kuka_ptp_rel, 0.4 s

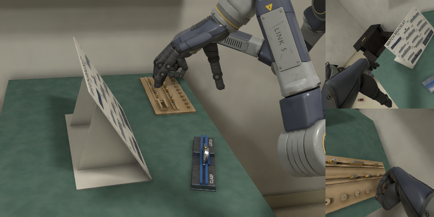R joints 57 38 -46 74 21 -65 6, 562 -444 33, -1 -3 -100, 95 -31 0, 0, tips 17 39 106, 19 52 108, 7 43 68, -10 41 61, -21 40 55. L joints 60 71 -35 111 62 -115 23, 437 321 342, 0 0 -100, -100 0 0, 96, tips 15 12 123, 21 -106 124, 4 -106 125, -13 -107 122, -28 -104 102. Torso joints 589. Base. Camera 370 1132 676, 13 -89 -44, -99 -16 3

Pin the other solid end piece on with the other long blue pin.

R: PTP_REL {A1 -0.20, A2 1.59, A3 0.90, A4 3.31, A5 0.51, A6 -4.56, A7 0.80}
R: SET_index({index_x 0.2, index_y -0.9, index_z 0.1})
R: SET_little({little_x -0.5, little_y 0.7, little_z -1.1})
